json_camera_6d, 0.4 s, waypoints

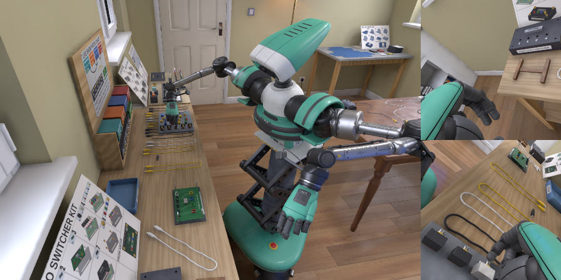R -209 -93 1553, -1 84 54, 17 54 -83, 16, tips 15 25 124, 15 68 125, 7 44 74, -10 40 66, -21 39 60. L 218 251 728, -2 84 54, 59 -42 68, 22, tips 15 -28 124, 24 -65 125, 7 -65 125, -10 -40 66, -21 -39 59. Base. Camera 805, 1 -84 -54
{"right": {"position": [-0.209, -0.093, 1.553], "rotation": [0.985, -0.082, 0.154, 0.174, 0.537, -0.826], "gripper": 0.016, "thumb": [0.015, 0.025, 0.124], "index": [0.015, 0.068, 0.125], "middle": [0.007, 0.044, 0.074], "ring": [-0.010, 0.040, 0.066], "little": [-0.021, 0.039, 0.060]}, "left": {"position": [0.218, 0.251, 0.728], "rotation": [-0.804, -0.331, 0.494, 0.594, -0.422, 0.685], "gripper": 0.022, "thumb": [0.015, -0.028, 0.124], "index": [0.024, -0.065, 0.125], "middle": [0.007, -0.065, 0.125], "ring": [-0.010, -0.040, 0.066], "little": [-0.021, -0.039, 0.059]}, "base": [0.000, 0.000, 0.000]}

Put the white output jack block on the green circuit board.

{"right": {"position": [-0.209, -0.085, 1.558], "rotation": [0.985, -0.081, 0.155, 0.174, 0.537, -0.825], "gripper": 0.017, "thumb": [0.015, 0.024, 0.125], "index": [0.015, 0.069, 0.125], "middle": [0.006, 0.044, 0.074], "ring": [-0.010, 0.040, 0.067], "little": [-0.021, 0.039, 0.059]}, "left": {"position": [0.218, 0.251, 0.728], "rotation": [-0.804, -0.331, 0.494, 0.594, -0.422, 0.685], "gripper": 0.022, "thumb": [0.015, -0.028, 0.124], "index": [0.024, -0.065, 0.125], "middle": [0.007, -0.065, 0.125], "ring": [-0.010, -0.040, 0.066], "little": [-0.021, -0.039, 0.059]}, "base": [0.000, 0.000, 0.000]}
